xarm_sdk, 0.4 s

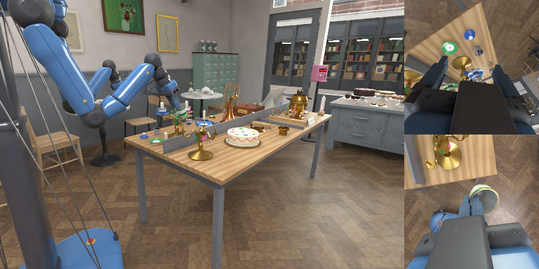R 554 -131 349, 45 8 -89, 40 -91 12, 7. L 383 442 313, 34 25 -91, 20 93 32, 94. Base. Camera 239 -1126 555, 39 87 -31, 91 -40 1
right.set_servo_cartesian([553.5, -130.7, 348.5, 172.2, -25.9, 27.0])
right.set_gripper_position(61)
left.set_servo_cartesian([383.0, 441.7, 312.8, 160.3, 15.5, 162.6])
left.set_gripper_position(850)
base.move(0.0, 0.0, 0.0)

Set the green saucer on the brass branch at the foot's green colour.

right.set_servo_cartesian([553.8, -131.8, 348.3, 172.3, -25.9, 27.0])
right.set_gripper_position(59)
left.set_servo_cartesian([383.1, 440.5, 313.2, 160.3, 15.4, 162.5])
base.move(20.2, 83.8, -9.3)
